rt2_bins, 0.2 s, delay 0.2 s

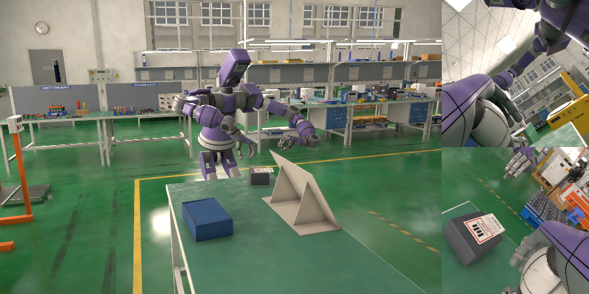R 489 -143 199, 9 -1 -100, 14 99 0, 31, tips 15 24 124, 21 70 125, 4 70 125, -13 70 122. L 399 191 185, -17 -80 -58, 12 56 -82, 23, tips 15 -28 124, 21 -66 126, 4 -66 126, -13 -67 122. Base. Camera 1936 -1111 691, -85 47 -24, 49 87 -2

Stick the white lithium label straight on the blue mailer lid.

0 128 128 128 128 128 128 174 128 128 128 128 128 128 128 128 128 128 128 128 128 128 128 128 128 128 195 128 128 128 128 128 128 128 128 128 128 128 128 140 138 112
